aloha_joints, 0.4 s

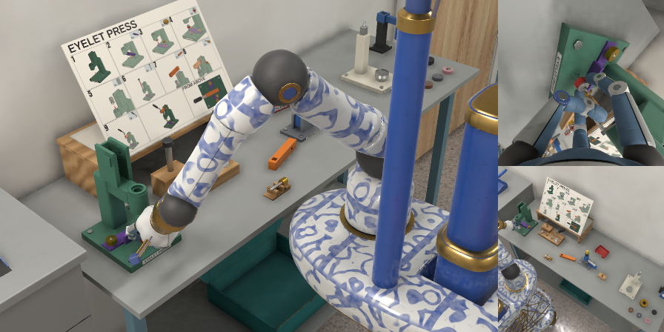R joints -73 41 -15 111 116 -35 -49, 434 342 50, 66 -14 -74, 72 -16 67, 26, tips 0 28 103, 17 7 150, -15 6 149. Torso joints 503. Base. Camera -543 1037 1033, 57 -60 -56, -74 -68 -2
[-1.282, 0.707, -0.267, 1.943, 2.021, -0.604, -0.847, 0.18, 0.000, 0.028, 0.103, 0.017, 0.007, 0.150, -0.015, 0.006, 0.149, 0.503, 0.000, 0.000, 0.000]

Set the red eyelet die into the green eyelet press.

[-1.278, 0.714, -0.278, 1.942, 1.998, -0.589, -0.831, 0.08, 0.000, 0.028, 0.103, 0.009, 0.005, 0.147, -0.006, 0.004, 0.145, 0.503, 0.000, 0.000, 0.000]
